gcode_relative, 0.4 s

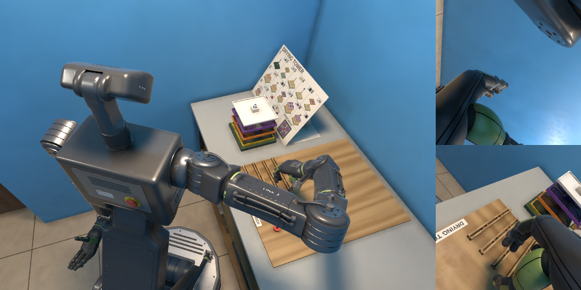R 252 -449 932, -6 2 -100, 57 82 -2, 43, tips 15 18 124, 24 76 125, 6 76 125, -10 40 66, -22 39 60. L -145 284 701, -64 16 75, 77 15 62, 96, tips 15 12 123, 21 -106 124, 4 -106 125, -13 -107 122, -28 -104 102. Base. Camera -364 -386 1854, 61 19 -77, 29 -96 -1

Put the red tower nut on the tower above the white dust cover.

T1 G91 G1 X-57.0 Y-5.9 Z-30.2 A0.2 B-2.2 C14.3 S43.0
